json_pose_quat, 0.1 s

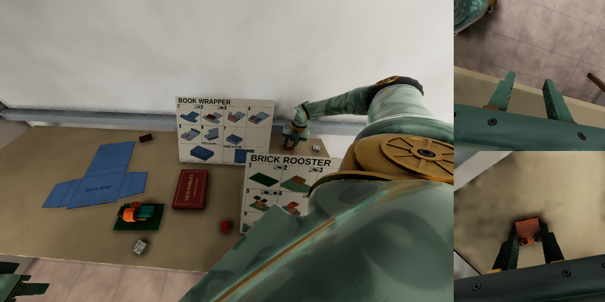R 322 -648 19, -1 0 -100, -87 -49 0, 30. L 446 322 85, 0 0 -100, 65 76 0, 42. Base. Head -41 49. Camera 131 -52 594, 50 -44 -75, -66 -75 0
{"right": {"position": [0.322, -0.648, 0.019], "rotation": [0.001, 0.863, -0.506, -0.002], "gripper": 0.030}, "left": {"position": [0.446, 0.322, 0.085], "rotation": [0.002, -0.347, -0.938, -0.001], "gripper": 0.042}, "base": [0.000, 0.000, 0.000], "head": [-0.720, 0.849]}

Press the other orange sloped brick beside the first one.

{"right": {"position": [0.319, -0.645, 0.048], "rotation": [-0.003, 0.863, -0.506, -0.002], "gripper": 0.020}}
